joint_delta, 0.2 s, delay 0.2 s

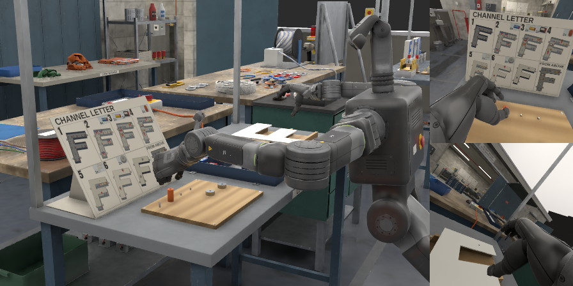R joints 68 88 -56 136 18 -70 81, 489 -394 160, 60 -22 -77, 72 -26 64, 86, tips 15 -4 124, 21 98 125, 4 97 125, -12 98 122, -28 98 106. L joints 79 89 -72 104 91 -37 53, 520 406 82, 27 -59 -76, -91 -41 -1, 11, tips 15 -28 124, 15 -65 125, 6 -44 74, -10 -40 66, -21 -39 60. Torso joints 212. Base. Camera -293 1635 566, 46 -85 -25, -88 -48 1

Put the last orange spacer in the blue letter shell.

R500500500500500500500501t500500500i500500500m500500500r500500500l500500500 L483515491478550524436501t500500500i500500500m500500500l500500500
